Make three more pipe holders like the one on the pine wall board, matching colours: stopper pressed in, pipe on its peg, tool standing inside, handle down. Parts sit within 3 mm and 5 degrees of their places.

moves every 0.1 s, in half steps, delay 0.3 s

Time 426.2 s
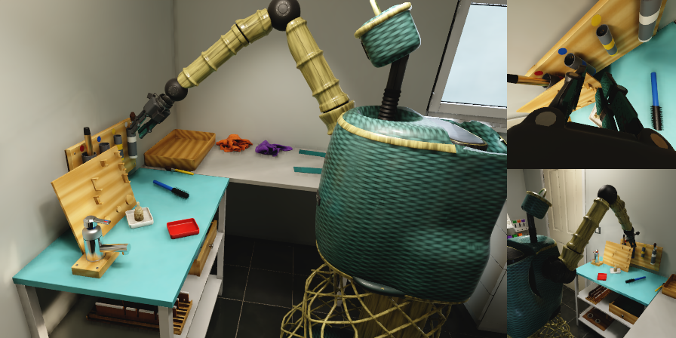C524 R390605558432574501566560546030e524488556

R536566516457568507505
R538568516455568507500
R538568516455568507505
R539568517456566509500e473522508
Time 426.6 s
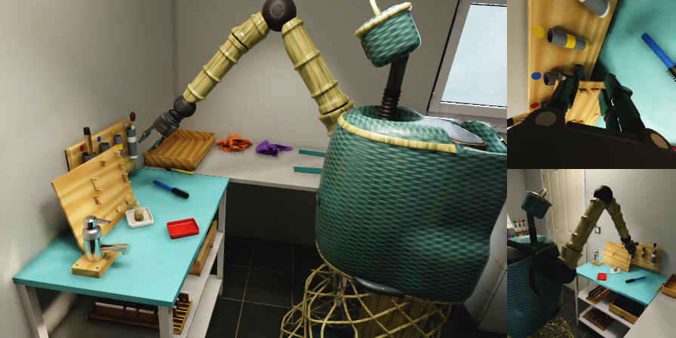C524 R398620562432572511571569488042e519489546

R536566516457566513506e477526530
R538566516457566517500e483534563
R539568517456566520505
R537566518458566524500
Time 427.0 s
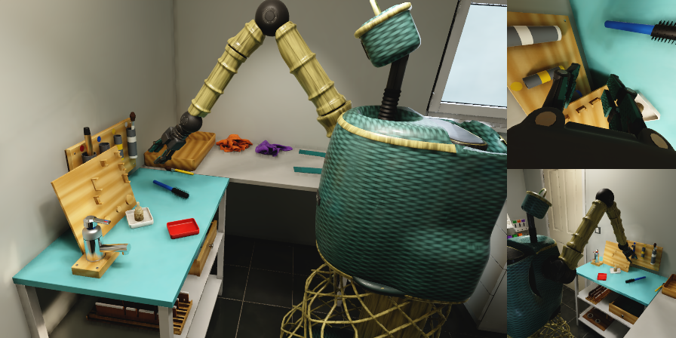C524 R406634565435573520547560435052e514493546

R537566518460566523505
R538566516460566523500e488570609
R538566516460564523504e491574601
R535560515462560522500e493574591
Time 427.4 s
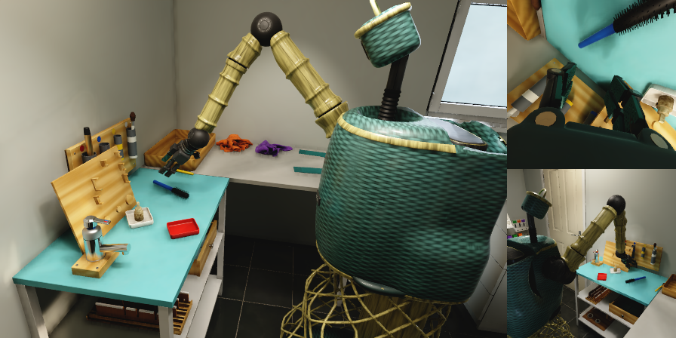C524 R414649569436571530498537407064e510502564

R530552513467552519500e497568576
R517530508481530511500
R507512501493510503500
hold
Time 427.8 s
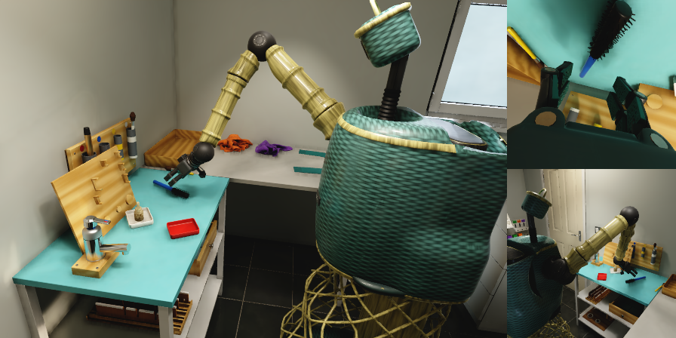C524 R422662572441570539451506413070e508517586

hold
R495518504502498499481
R492538506
R493544503
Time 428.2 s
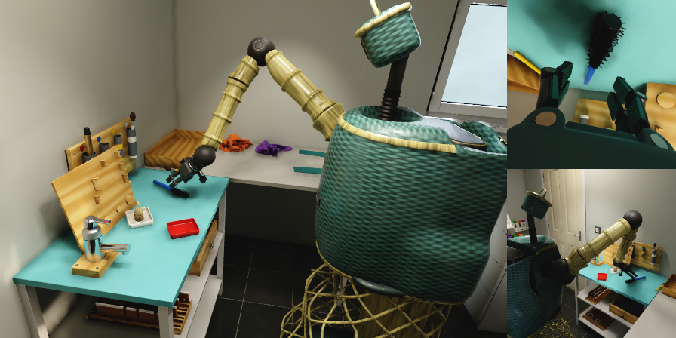C524 R424665573442571540443500418070e508523592

R496536502
R502532499
R501530497
R499520498
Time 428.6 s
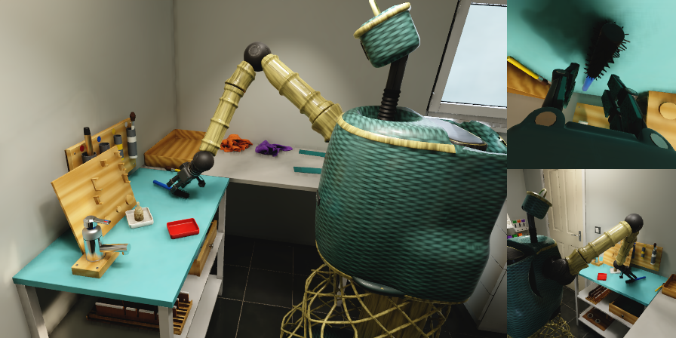C524 R422672574442571540444501417051e505528592

Re495504498
hold
hold
R500500500500500500460
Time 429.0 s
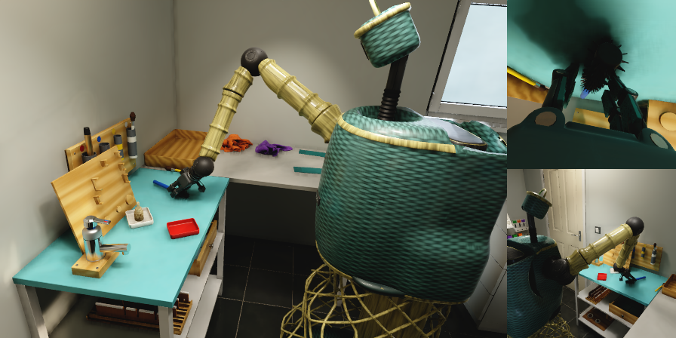C524 R422677574442571540444500417051e502533593

R500500500500500500460
R500500500500500500460
R501498497500500500490
R501498497500500500490
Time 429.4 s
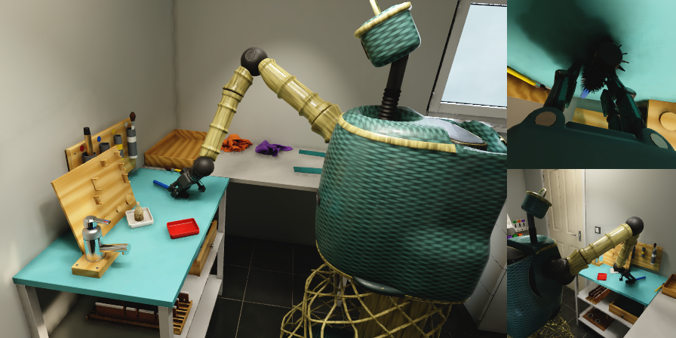C524 R422677574442571540444500417038e502533593

R500500500500500500490
R500500500
hold
hold
hold
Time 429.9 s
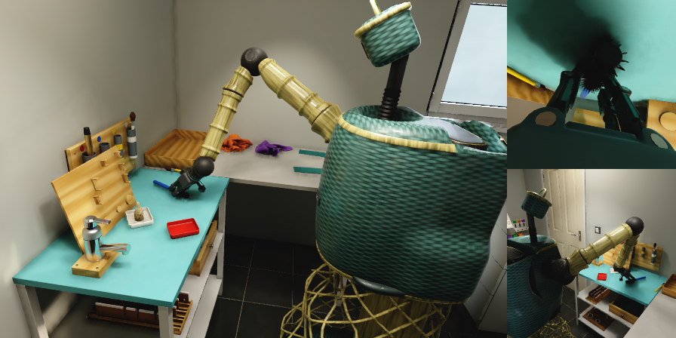C524 R422677574442571540444500417036e502533593

hold
R500468500502498499500
R499436498505492498500e529444487
R500418496516474493500e533420465
R500416496531454486500e532410446
R498418496540442482500e533406432
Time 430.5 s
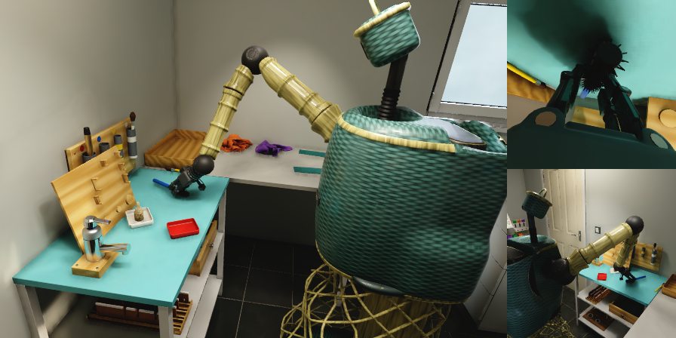C524 R422673574441571540445501416036e503531593

R497420497544438480500e533408423
R496420495544436480500e536412420
R495418494544436480500e539416416
R493414490544436480500e542422413
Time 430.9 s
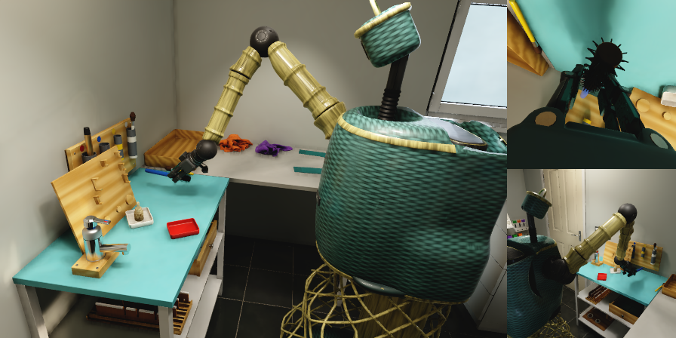C524 R422656574436569534478526406036e510513583

R488410488544436480500
R482406484544436480500
R477400478545436484500
R469394470545436488500
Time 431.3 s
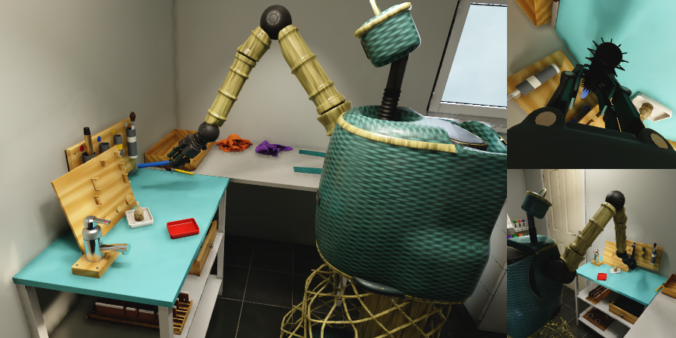C524 R421638572432569524528555421036e519495566

R463388466545436493500
R455388464545438493500
R449392462543438493500
R445404461544436495500
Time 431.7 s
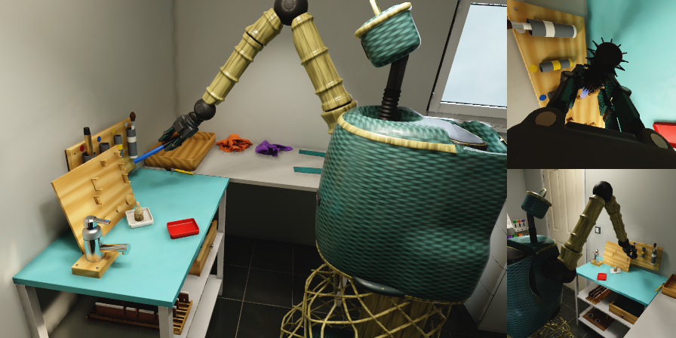C524 R415616567431571514564569465036e529483551

R446416468546436499500
R445432477547436503500
R445442477546436505500
R444452479545436508500
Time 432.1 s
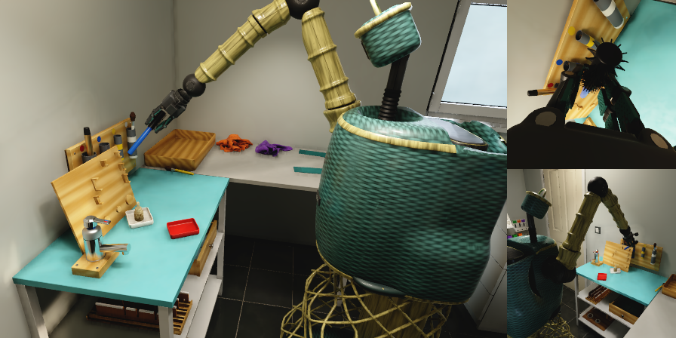C524 R404594559430571505570568522036e537478548

R446460483545436508500
R446468487546436510500e483552607
R446474487546434510500e477564614
R447478489545434508500e470576608
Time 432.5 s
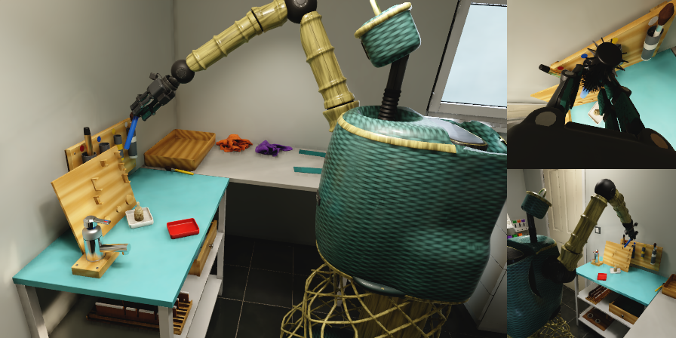C524 R392583554428569495545552572036e538481560

R449476488545436508500e465582597
R450476487544440509500e460582582
R456478491539446509500
R473488495524468504500
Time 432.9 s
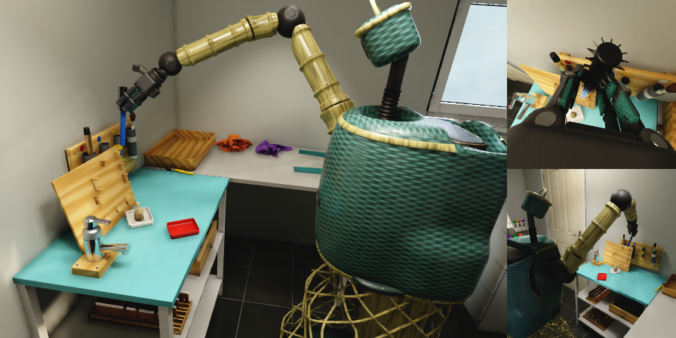C524 R380577552430569484501523597036e533493581

R492496497508488503500
R502496495
hold
hold
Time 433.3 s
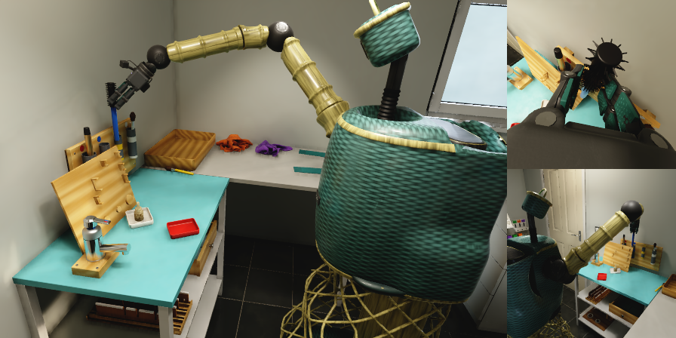C524 R373574550433571479469500595036e525507594

hold
R499500498
R500500496
hold
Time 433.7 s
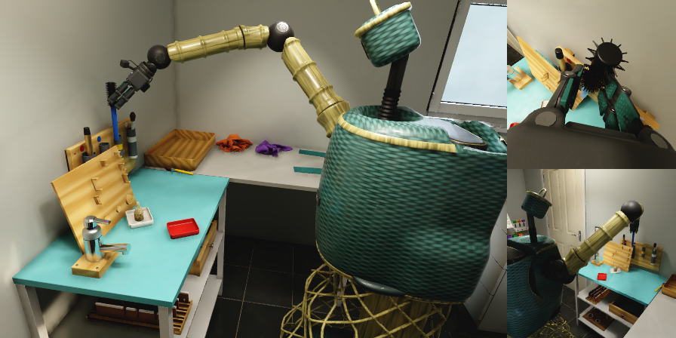C524 R373574550433571478469500595036e526508594

hold
hold
R466490498
R437486496
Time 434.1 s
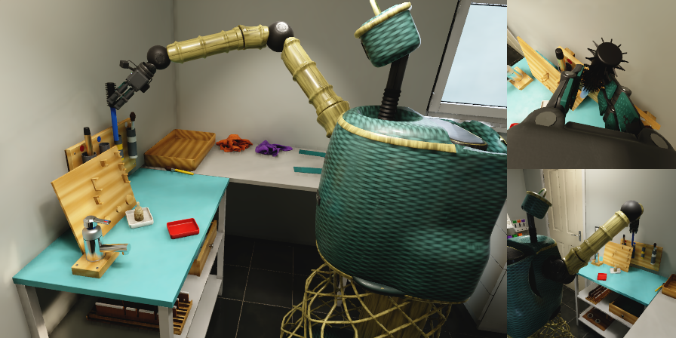C524 R373574550433571478469500595036e525508594

R438508495502500499500
R462528498
R487528501
R500522500
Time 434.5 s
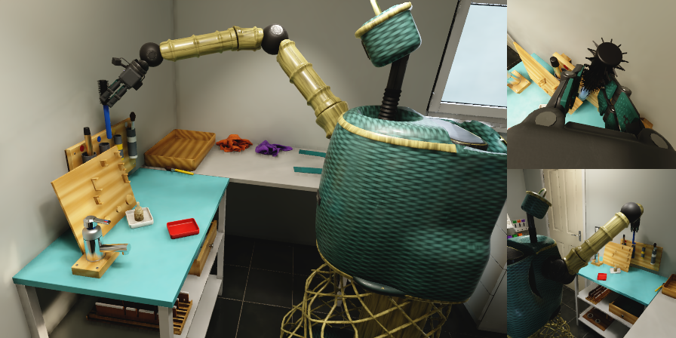C524 R364573549433571478469500595036e520511592

R505522498
R505522498
R504524500
R502534499
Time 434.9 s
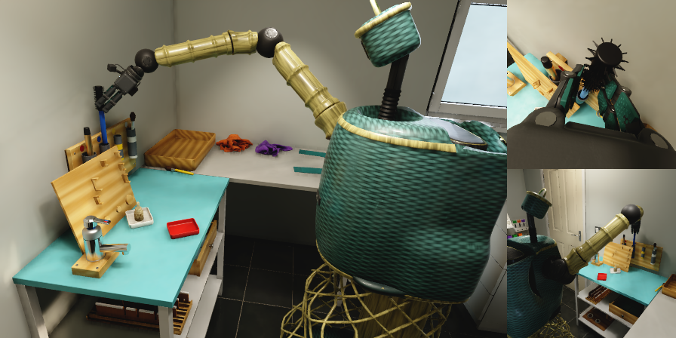C524 R361579549433571478469499595036e515514590

R499558498e486522508
R497578499e482528508
R498580501e482524504
R500572500e482520499
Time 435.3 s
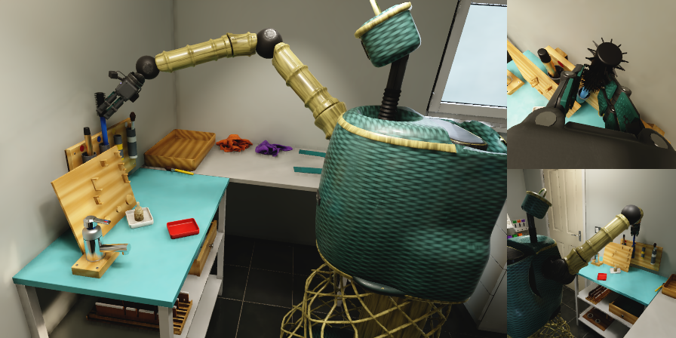C524 R362586549433571478469499595036e514514590

R502552499e487516500
R501536497e488510499
R499518498e493504499
Re497502499
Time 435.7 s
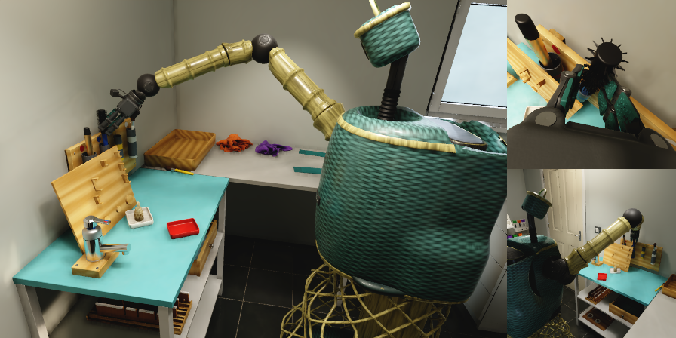C524 R362602549433571478469500595036e511520591

R502498499
hold
hold
hold
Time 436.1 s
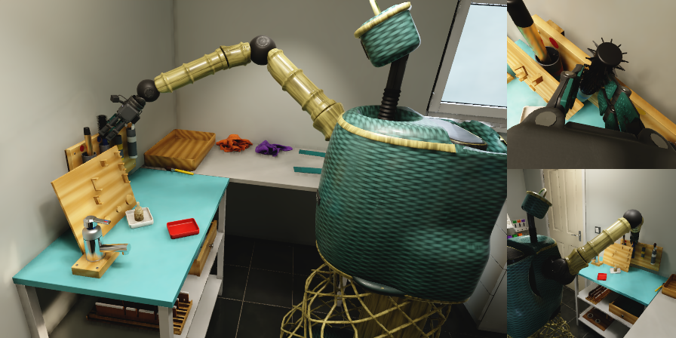C524 R361606549433571478469500595036e509521591

R500498500
R503496501
hold
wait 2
R499504498500500500508
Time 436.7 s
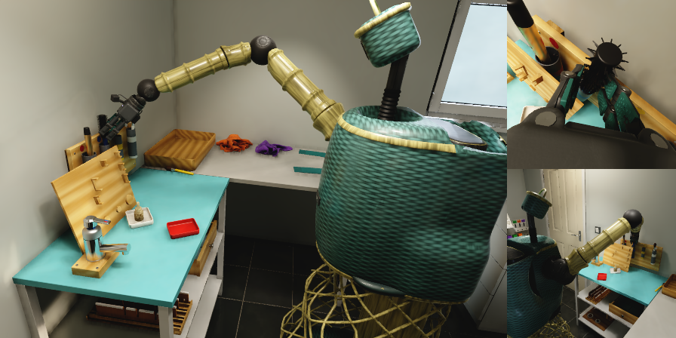C524 R362605550433571478469500595036e509521591

R498508496
R501506497
R501502497
hold
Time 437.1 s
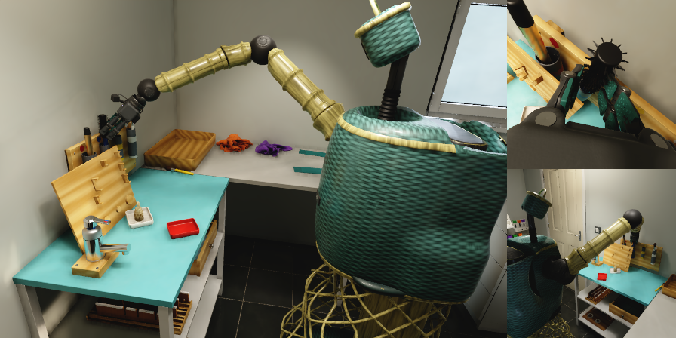C524 R362606550433571478469500595036e509521591

R502498499500500500510
hold
hold
R499500498
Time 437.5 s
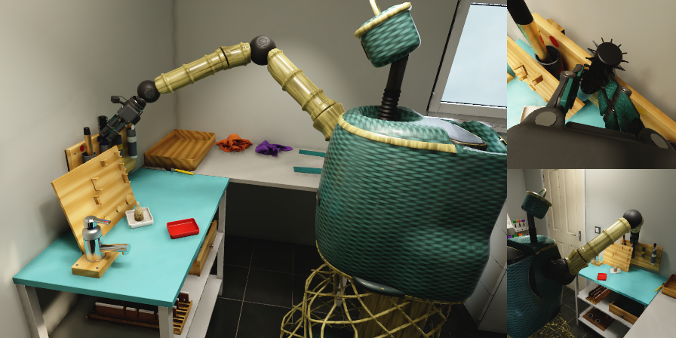C524 R362607549433571478469500595036e509521591

hold
hold
hold
R502498499500500500495
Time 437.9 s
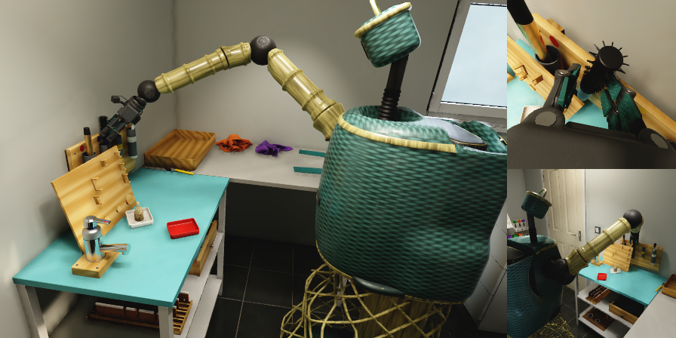C524 R362606549433571478469500595047e509521591

hold
hold
R499500498500500500515
hold
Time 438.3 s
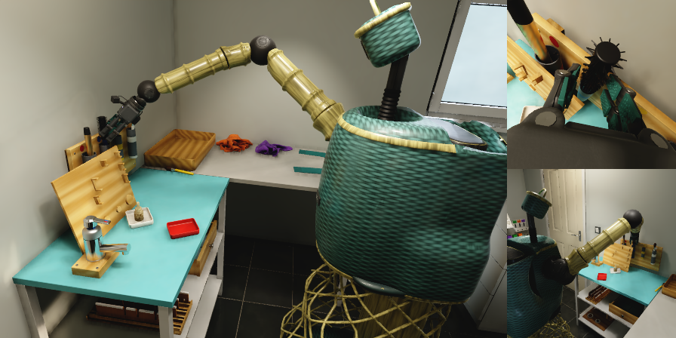C524 R362606549433571478469500595045e509521591

hold
R502498499
hold
hold
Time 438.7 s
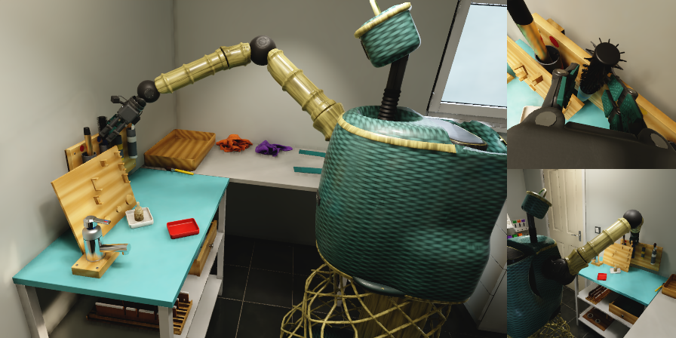C524 R362607549433571478469500595057e509522591

hold
hold
hold
R537488514
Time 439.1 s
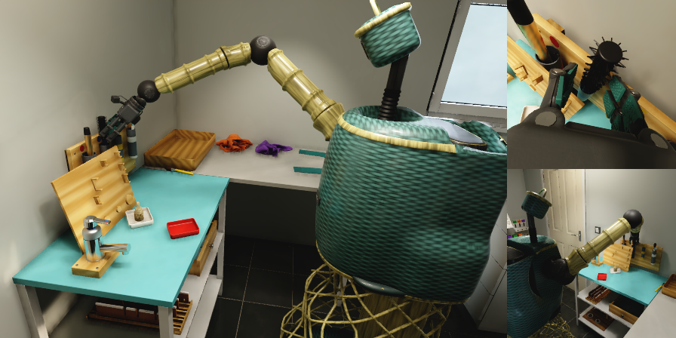C524 R362606549433571478469500595057e509521591

R572482533500502496497
R587500559501508488497
R578538579502514479500
R563568590501518473500
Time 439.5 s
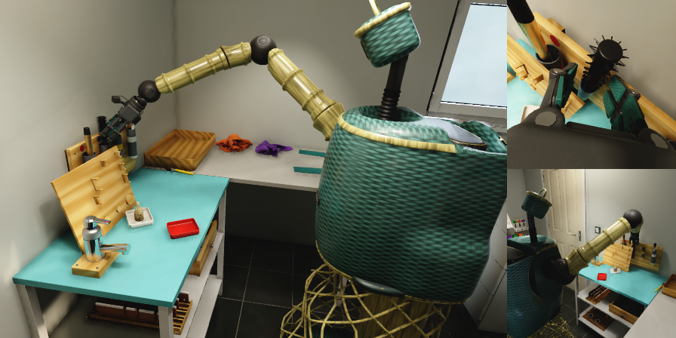C524 R364606550433571478469500595057e511520592

R557576597499518470497
R558574599500518471500e511518530
R560572598500520471500e510518526
R559574596502520471500e505520522
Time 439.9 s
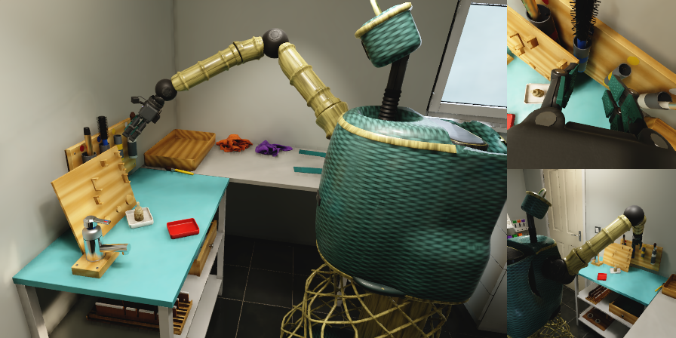C524 R381612566440579485478502598054e522515598

R558574594502520471495
R559574596502520471500
R559572596502520471500
R558572594500520471500
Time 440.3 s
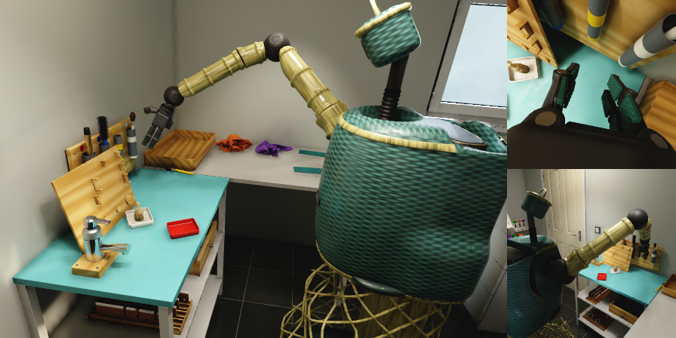C524 R393627587456589492493506600051e524519604

R558572594500520471496e490538522
R559574596502520471500e486542522
R557572595503518472500
R552564586502516475500
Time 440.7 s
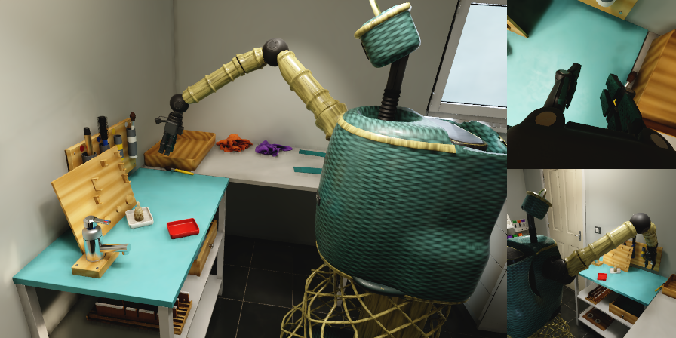C524 R406643608475597497508505600046e523524608

R545554570502514479500
R527530540500510487500
R510508513502504495497
R499496498502500499497
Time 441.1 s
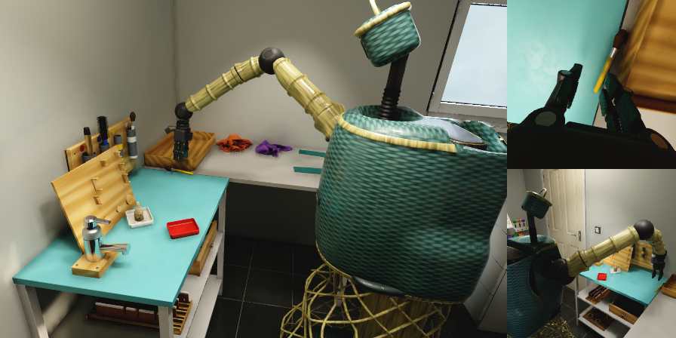C524 R418658628494600499522502597042e521533613

hold
hold
hold
hold
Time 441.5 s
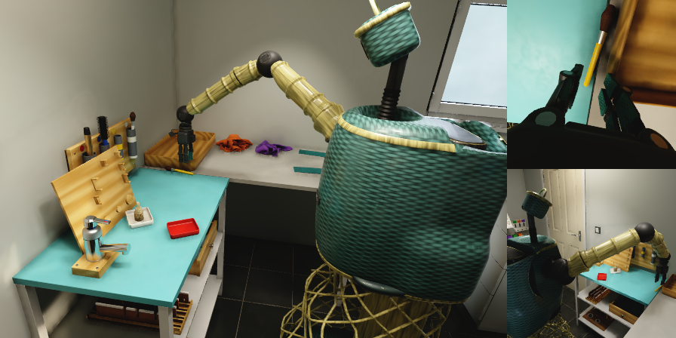C524 R421662633500600500527500596039e519536613

hold
hold
hold
R515522495500502500484
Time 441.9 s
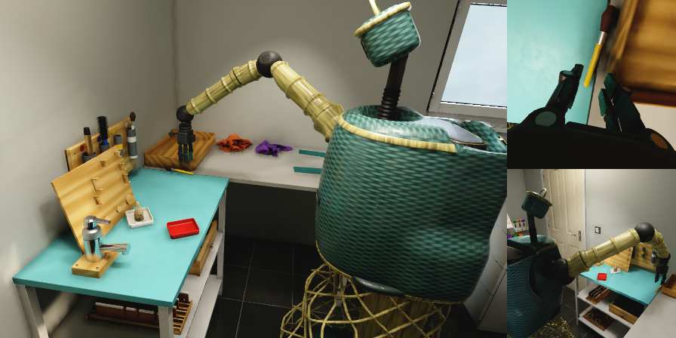C524 R421662633500600500527500596039e519536613

R527542492
R527550492500502500500e502514508
R519544494500502500500e499516507
R509540496e494518505
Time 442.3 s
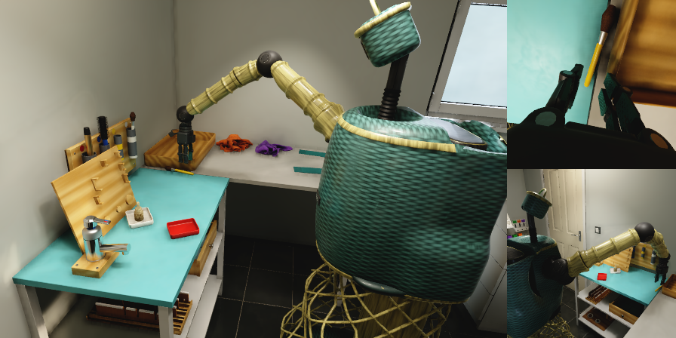C524 R422664633500600500527500596038e519536613

R503536497e490518502
R501534497e487520501
R502532499e489518501
R502520499e494512501
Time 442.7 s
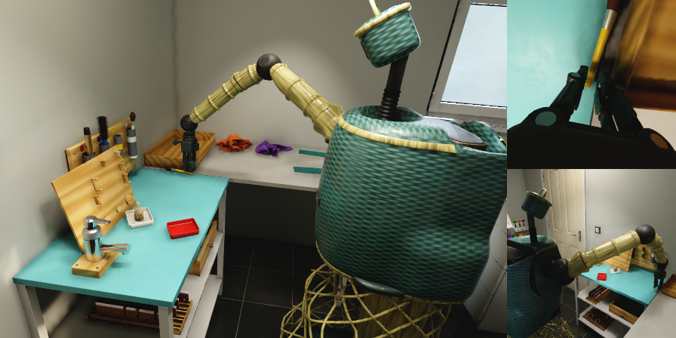C524 R426674632500600500528500596023e518540615

Re498504501
hold
R499496498
hold
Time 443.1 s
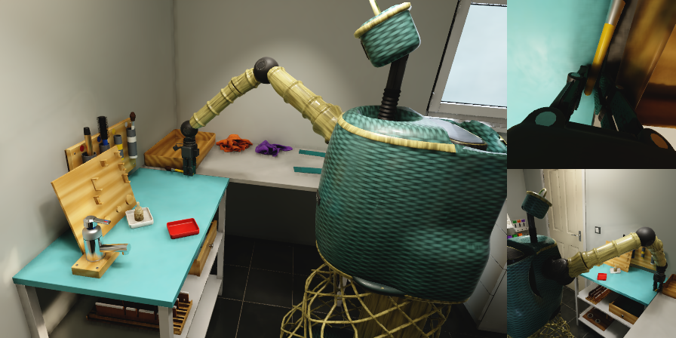C524 R426680631500600500528500596023e516544615

hold
R500498500500500500477
hold
hold
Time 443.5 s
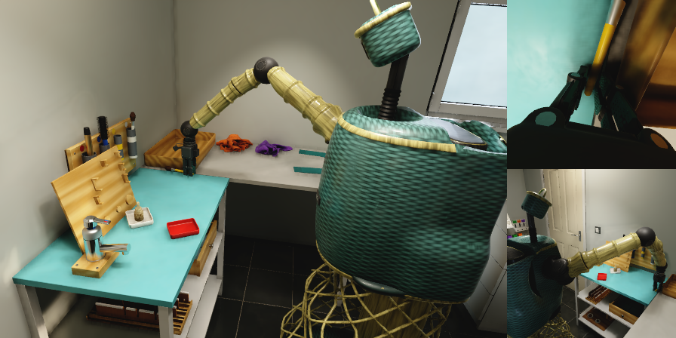C524 R426680631500600500528500596023e516543615

hold
hold
hold
R500476491500504500500
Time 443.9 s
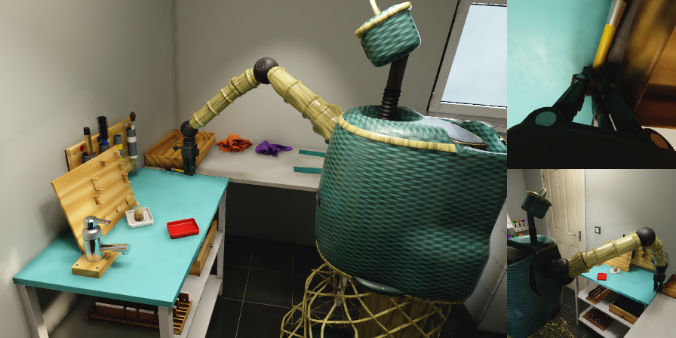C524 R426680631500600500528500596012e516544615

R501456478500510500500
R506462447502526499500
R511484418502544499500e479450450
R514498395500558500500
R513502384497566499500
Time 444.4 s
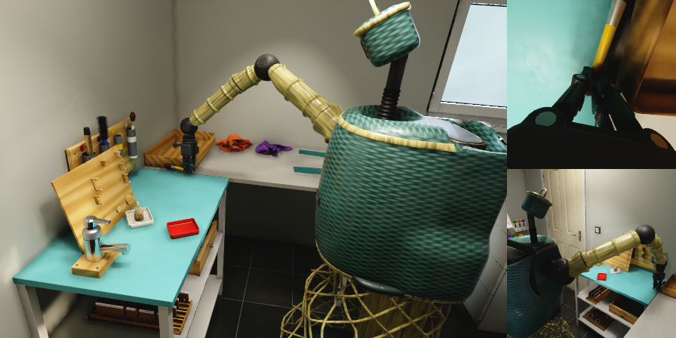C524 R426675629500600500534501594012e517540614

R516502381499568498500
R515500379499568498500
R515500379500570500500
R517502382499568498500e462464392
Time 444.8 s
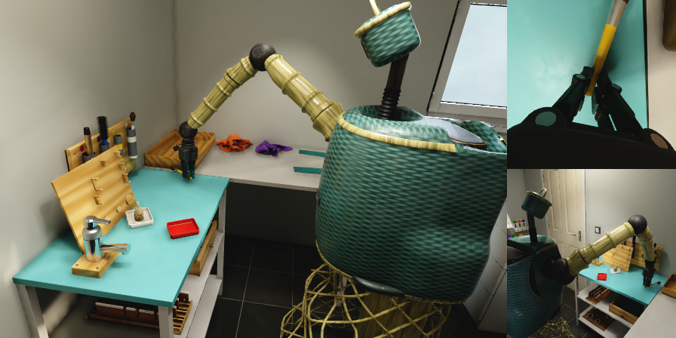C524 R429675606500600500571500571012e510528599

R516502391497564499500
R513502404497556499500
R509508432500540500500
R506514460500522500500
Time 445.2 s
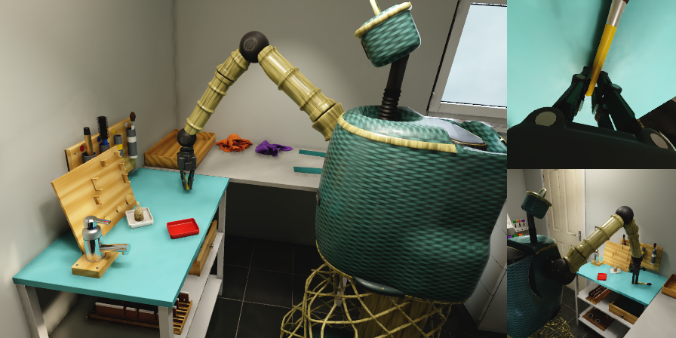C524 R433675581500600501596500527012e501518575

R501522484498510501500
R500526496
R500518500
hold
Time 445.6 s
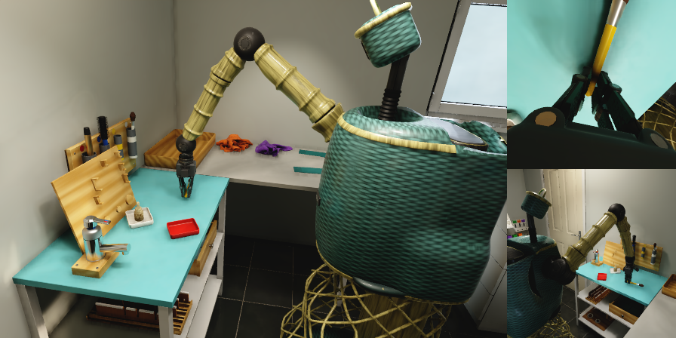C524 R435677568500600501600500502012e496516559

hold
R500500500
R500500500500500500527
hold
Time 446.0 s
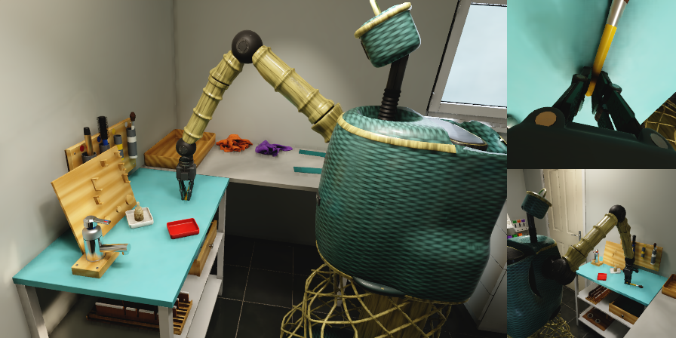C524 R435680568500600500600500501012e494518559

hold
hold
hold
hold
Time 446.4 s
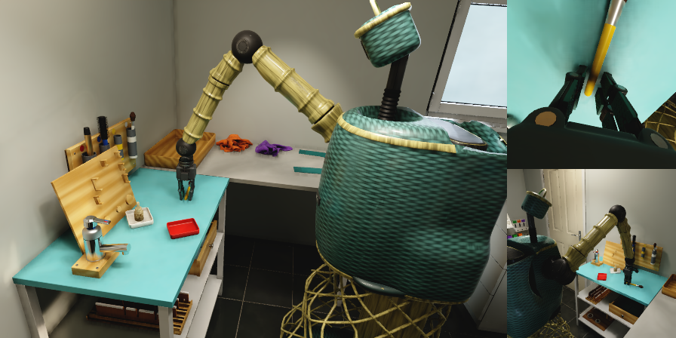C524 R435680568500600500600500501038e494518559

hold
hold
R499470507496500500500
R499444516488500499507
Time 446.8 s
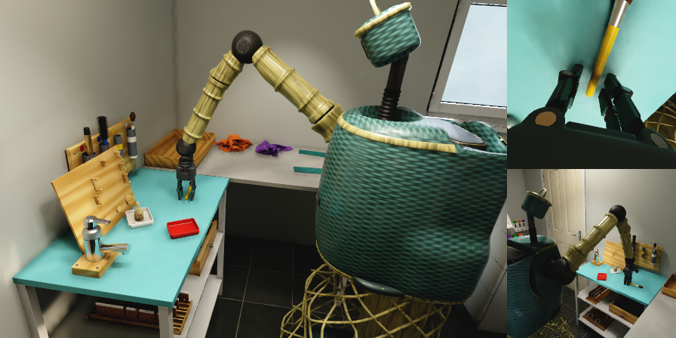C524 R435680568500600500600500501040e494518560

R501448535478500499500
R503472549467500500500e557520634
R501486559460500499500e554538638
R498486567453500499508e554552633
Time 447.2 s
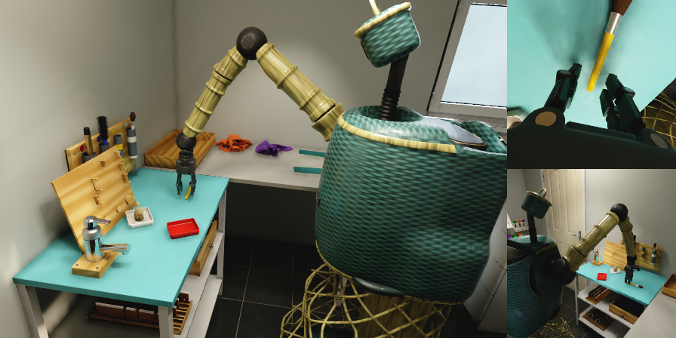C524 R434673570500600494600500501047e498515564

R500480577445500499500e551570631
R501478585438500500504e542584617
R499478584441500501500e539592605
R498482573448500502500e535594592
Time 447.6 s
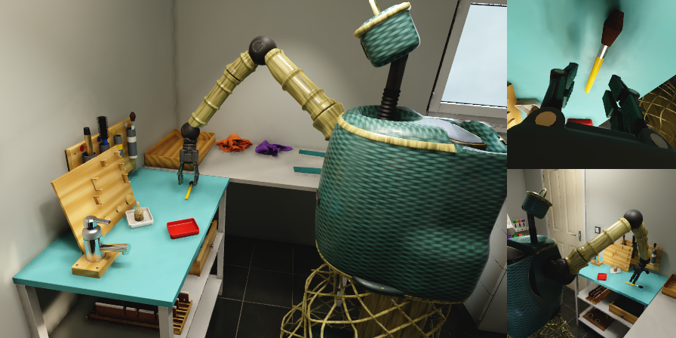C524 R434669584501593464600499501055e510521592

R500488544470500501500
R502494514489500501500
hold
hold
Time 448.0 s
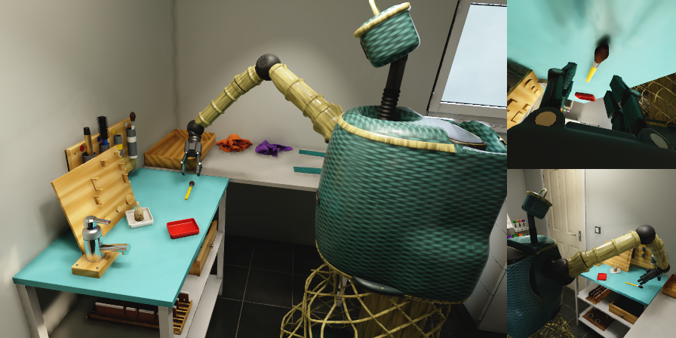C524 R434665600501572431600500501059e518539615

hold
hold
hold
R501502502
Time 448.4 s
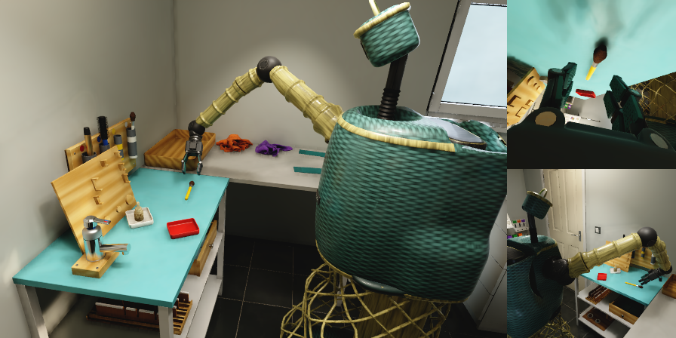C524 R434665601501571429600500501059e519542617

hold
hold
R500498496500500500500
hold
